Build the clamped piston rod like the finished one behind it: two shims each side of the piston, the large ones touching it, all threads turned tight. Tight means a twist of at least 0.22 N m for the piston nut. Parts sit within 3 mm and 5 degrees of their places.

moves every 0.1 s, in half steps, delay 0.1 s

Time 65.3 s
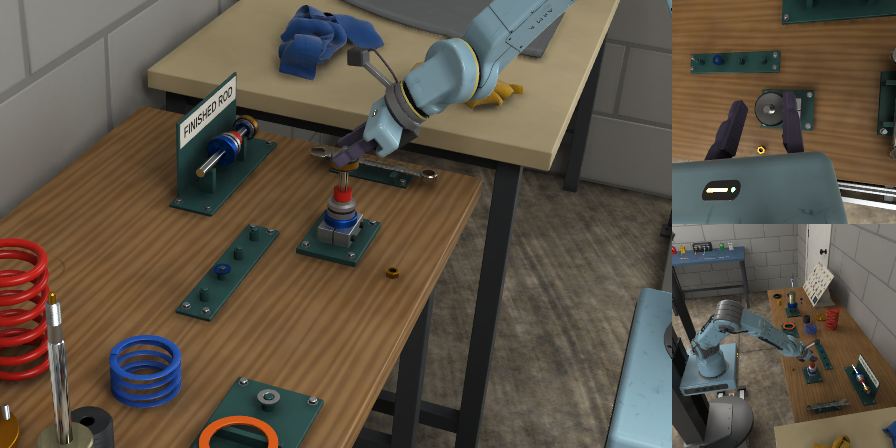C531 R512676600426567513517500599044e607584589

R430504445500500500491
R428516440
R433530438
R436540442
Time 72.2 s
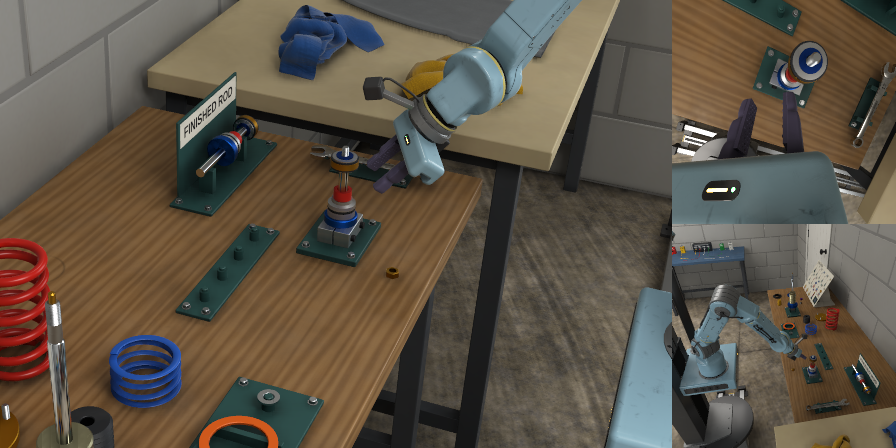C531 R524679588437577510475469592033e605575576

R511520476539438471500
R509522480537434470500
R507522479532434470500
R508522482530434471500
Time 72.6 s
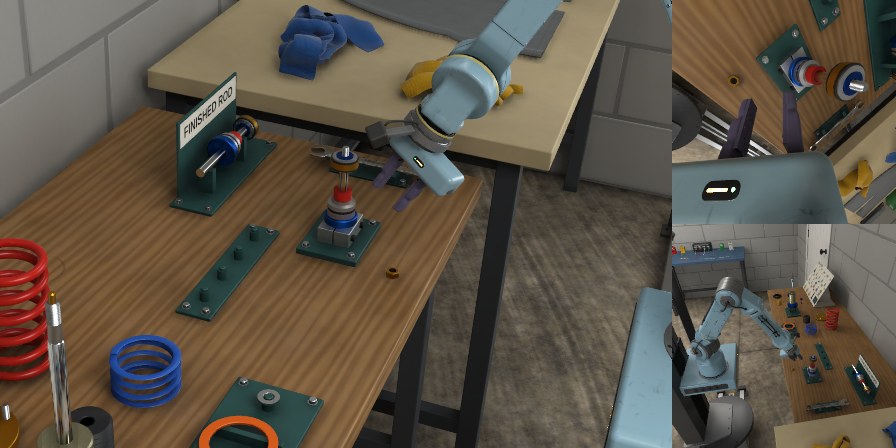C531 R527684583452587508430456556033e598573568

R508522482527430472500
R507524479524428472497e485516515
R506524481522428473500e487520523
R505524482516428475500e484522525
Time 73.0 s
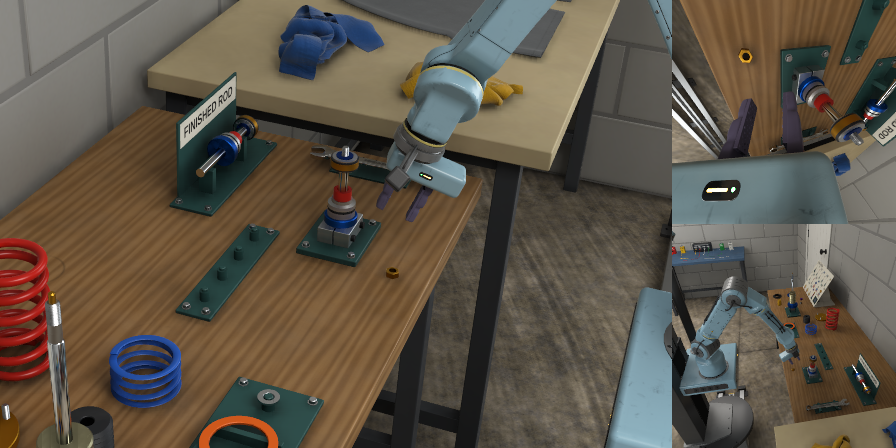C531 R529689579468595505405468502031e593575567

R504524480513426475500e483526527
R506526481512426474500
R506528481509426475500
R504528480504426477500
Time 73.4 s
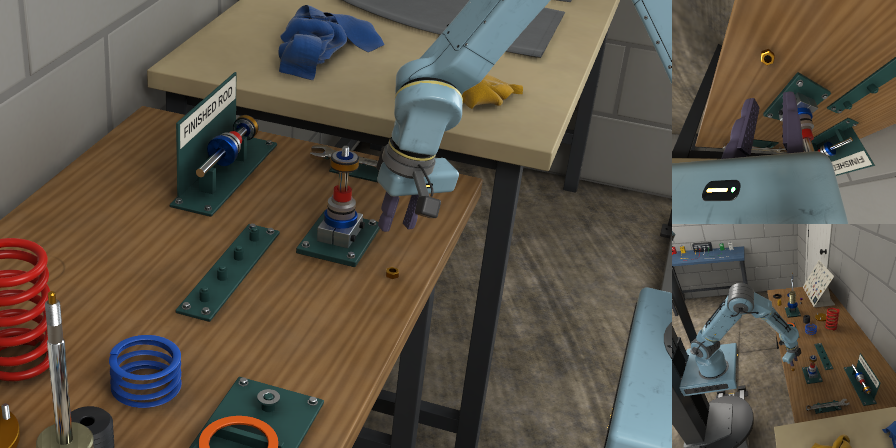C531 R530694575485599503416488447030e589580573

R506526481502436480500
R505522487500452484500
R501512489499472493500
hold
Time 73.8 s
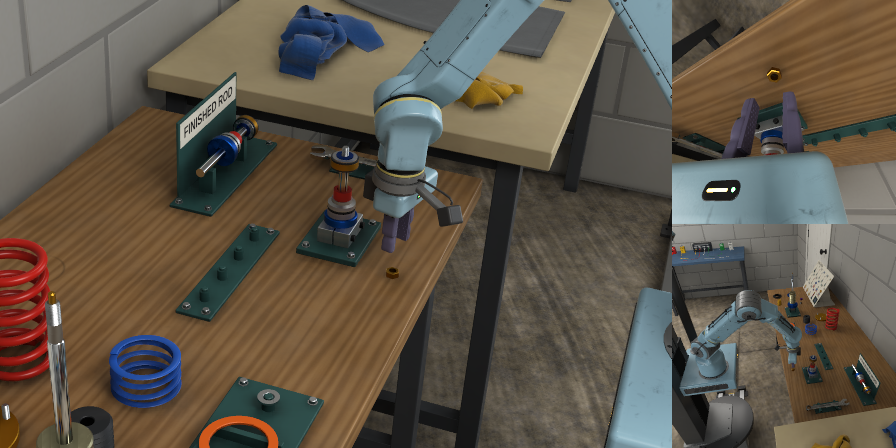C531 R531700571500600500450500413030e584587578

R500500500500500500500
hold
R500500500
R500502500
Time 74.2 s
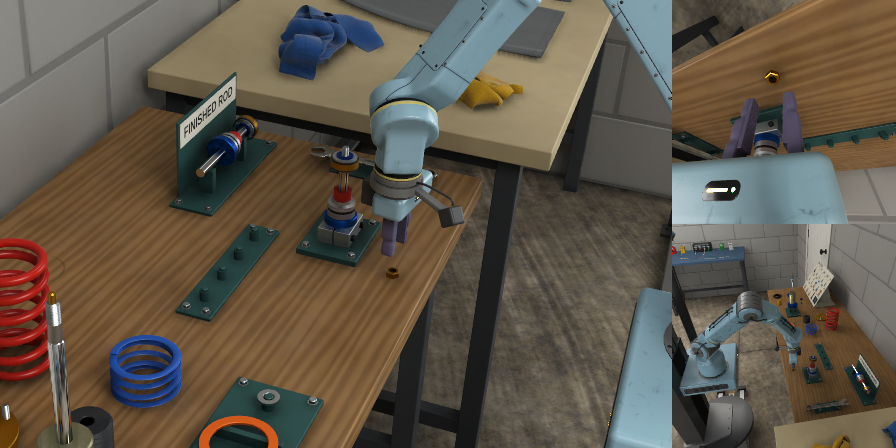C531 R531700571500600500452500412030e584587578

R502518501
R503536504500502500500
R503542504e482526513
R503540504
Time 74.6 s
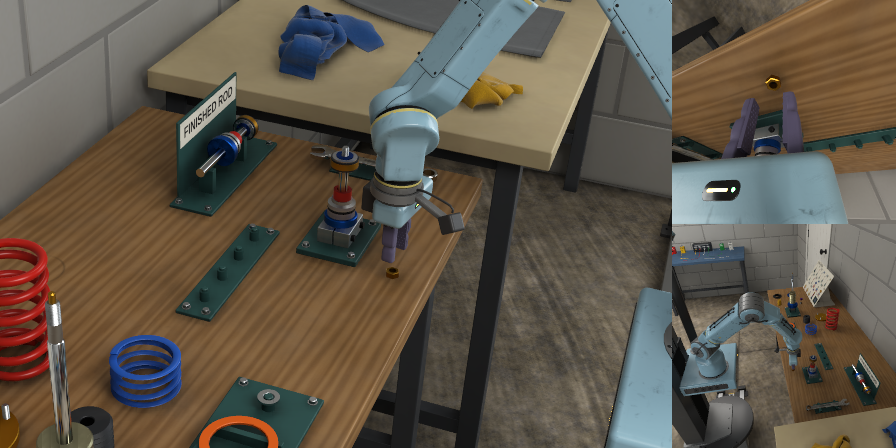C531 R531704571500600500451500413030e582589579

R503530504
R503522504
hold
R501504503
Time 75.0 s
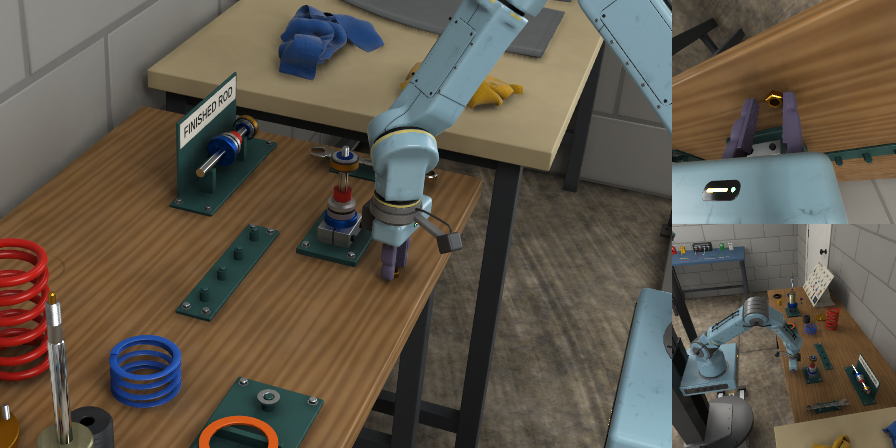C531 R532711572500600500451500413030e579594581

R500500500
R500500500500500500470
hold
hold
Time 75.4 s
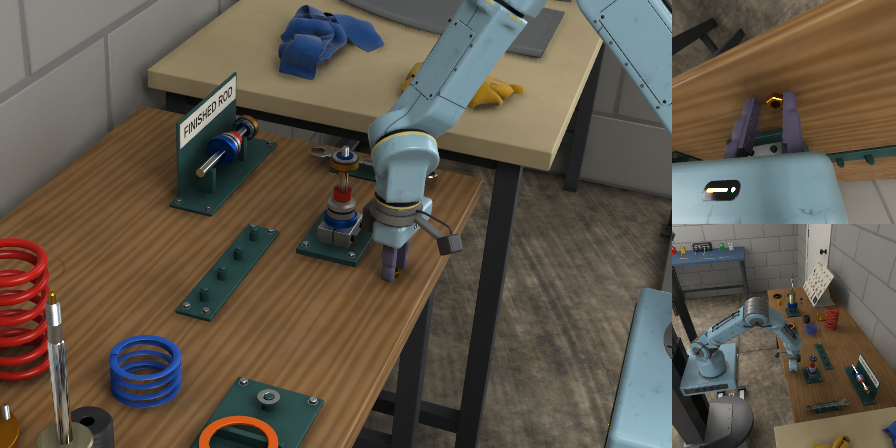C531 R532711572500600500451500413019e579594581

hold
hold
hold
hold
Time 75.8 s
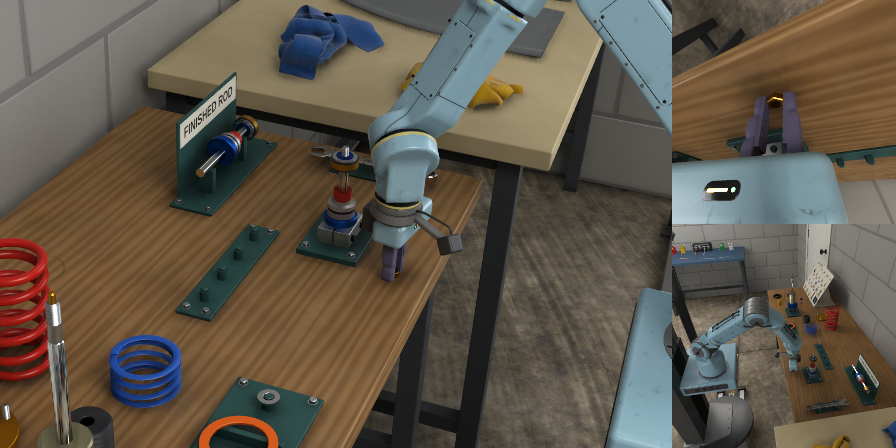C531 R532711572500600500451500413016e579594581

hold
R499472502500494500500
R499442502500484500500
R499434506500458500500
R497436510500428500500
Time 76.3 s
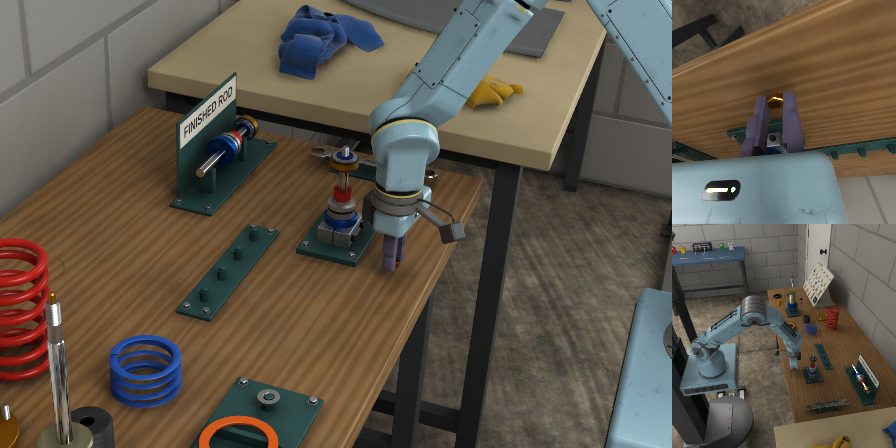C531 R532705572500600500456500410016e582590580

R498442512500416500500e543488521
R496448511500414500500e538494523
R494452515500412500500e532498520
R493454517501414498500e528500515
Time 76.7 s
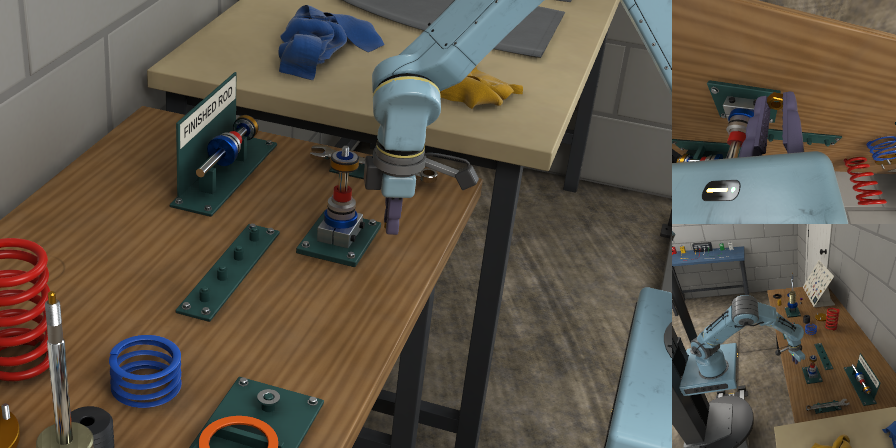C531 R531692575499600500513500401016e592587584

R492456518500414500500e524502515
R488460521500414500500e521504516
R487462523500414500500e515506518
R487466523500416500500e514508517
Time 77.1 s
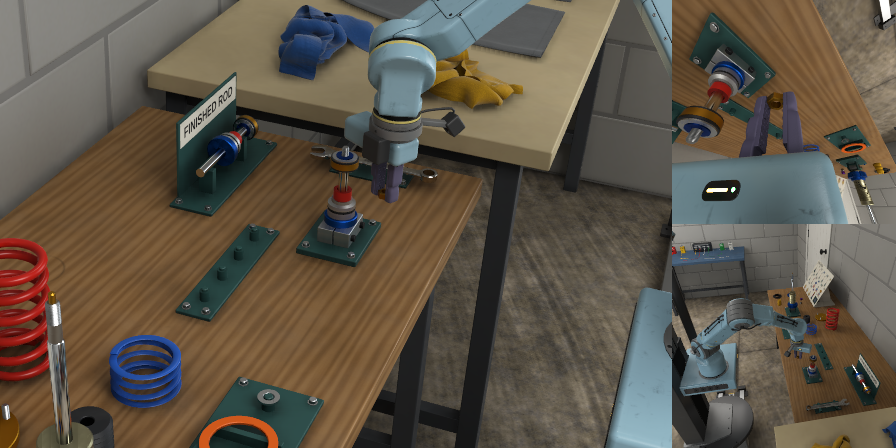C531 R529682579500600500571500429016e597587587

R486468526500418500500e509512516
R482470529500418500500e506514515
R479472530500418500500e499516515
R477476533500418500500e496520516
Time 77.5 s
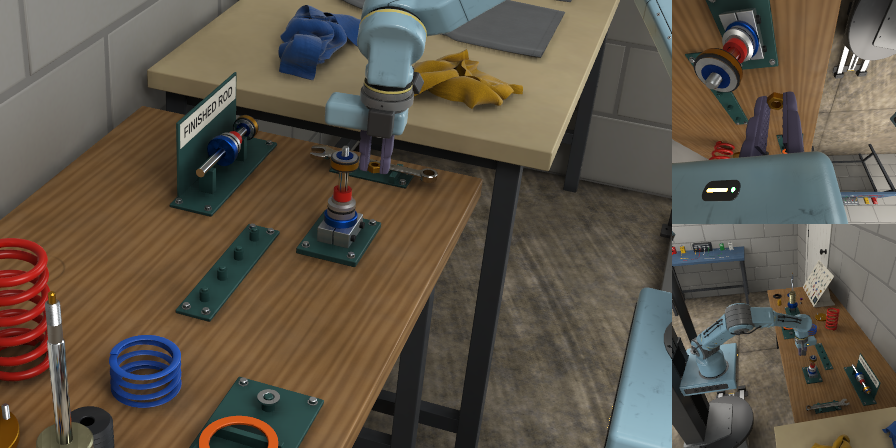C531 R526675584500600500599500485016e599589591

R474482538500418500500e492530523
R470488538500418500500e487544532
R470494538500426500500e485546531
R474502536501440498500e482536520
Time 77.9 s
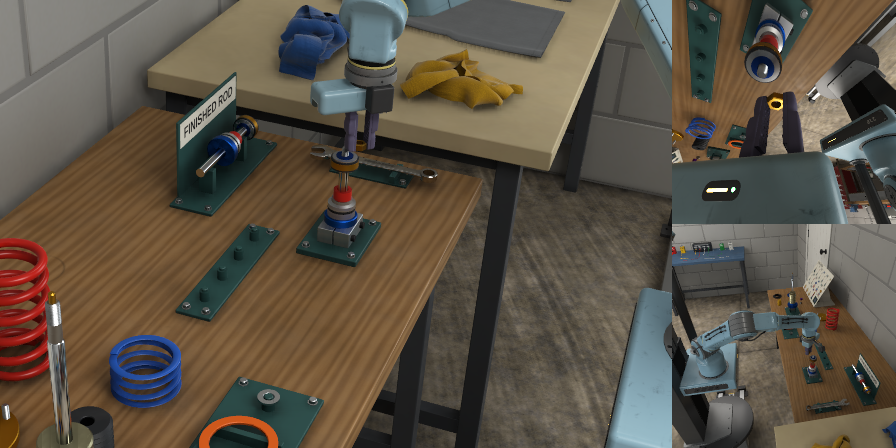C531 R520671592500600499589500545016e598596596

R479504525500458500500
R491504513500480500500
hold
R500498500502498501500
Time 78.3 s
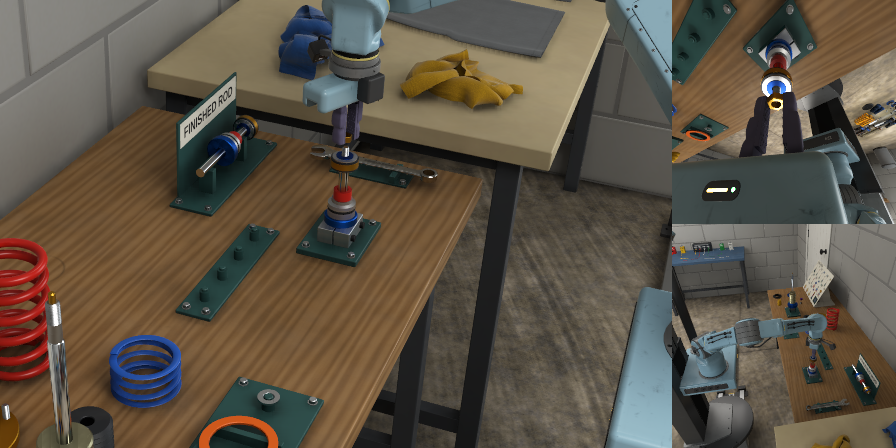C531 R516671598500600499571500571016e595602599

hold
R500500500500500500500
R498502499
R499506497
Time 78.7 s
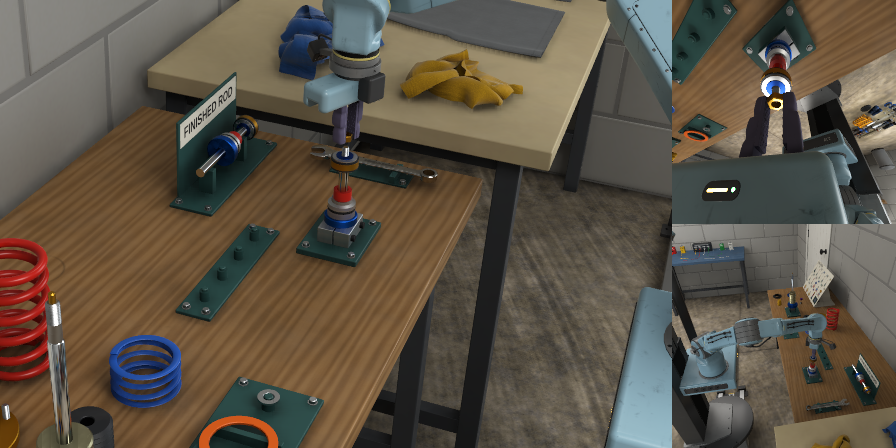C531 R516671598500600500570500571016e595601599

R500508496
R502512496
R502514496
R500514500
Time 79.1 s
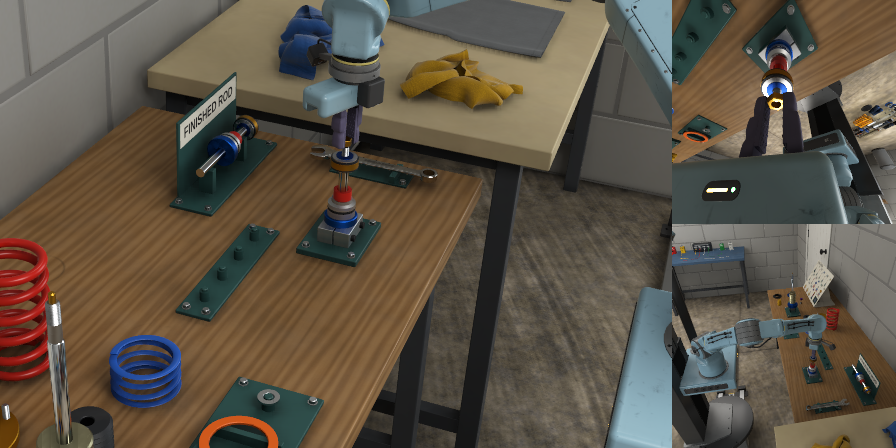C531 R516673597500600500570500571016e595602599

R499512502
hold
hold
R500502500502530501500
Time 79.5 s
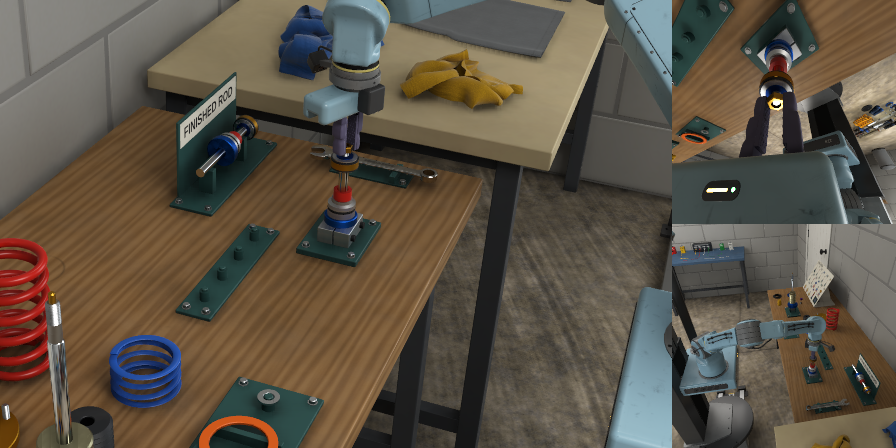C531 R516675597500600500570500571016e595603599

R501502498500562500500
R500504496500584500500e491466470
R500504496502598501500e479440438
R498502495502604501500e470432422
